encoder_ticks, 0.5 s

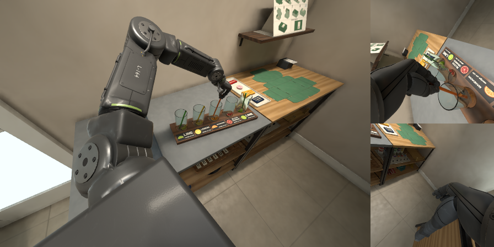R joints 35 121 -28 129 100 -48 28, 387 -389 1210, 0 0 -100, 100 0 0, 81, tips 13 -10 103, 18 89 104, 3 90 105, -11 90 102, -24 88 86. L joints -56 132 30 84 99 -25 8, 624 367 1074, 7 21 -98, -94 34 0, 0, tips 12 -33 105, 20 -40 105, 5 -47 106, -8 -35 51, -18 -34 47. Torso joints 817. Base. Head 50 48. Camera 103 61 1486, 43 51 -75, 76 -64 0
2441,3429,1730,3514,3188,1500,2362,81,13,-10,103,18,89,104,3,90,105,-11,90,102,-24,88,86,1410,3554,2384,3008,3175,1766,2141,0,12,-33,105,20,-40,105,5,-47,106,-8,-35,51,-18,-34,47,817,0,0,2048,2615,2595

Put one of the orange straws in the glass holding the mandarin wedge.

2442,3429,1728,3514,3187,1501,2362,81,13,-10,103,18,89,104,3,90,105,-11,90,102,-24,88,86,1387,3601,2342,3097,2692,1758,2587,2,13,-31,105,20,-43,105,5,-49,106,-8,-35,51,-18,-33,47,818,0,0,2048,2615,2595
